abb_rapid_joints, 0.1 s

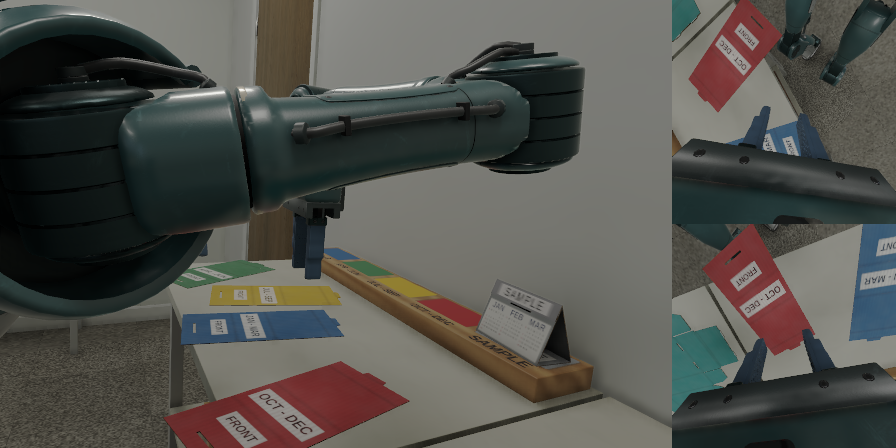R joints 104 36 -92 113 -77 92 -72, 392 -110 188, 0 0 -100, 52 85 0, 50. L joints 101 49 -94 119 -65 74 -94, 353 104 174, -16 -35 -92, -34 90 -28, 37. Torso joints 346. Base. Camera -84 -506 340, 80 59 -15, 60 -80 7
T_ROB_R: MoveAbsJ [104.1,36.4,-91.9,113.1,-77.1,91.5,-71.7], vmax, fine, tool0;
T_ROB_R: g_MoveTo 49.6;
T_ROB_L: MoveAbsJ [101.4,49.2,-94.4,119.3,-65.3,74.2,-94.1], vmax, fine, tool0;
T_ROB_L: g_MoveTo 37.2;
Set_torso [346.0];
Set_base [0.0,0.0,0.0];

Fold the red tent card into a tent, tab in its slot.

T_ROB_R: MoveAbsJ [103.3,37.3,-93.4,114.7,-78.5,90.0,-62.0], vmax, fine, tool0;
T_ROB_L: MoveAbsJ [97.0,50.2,-94.9,124.5,-66.7,64.6,-85.8], vmax, fine, tool0;
T_ROB_L: g_MoveTo 29.7;
Set_base [0.0,0.2,0.0];
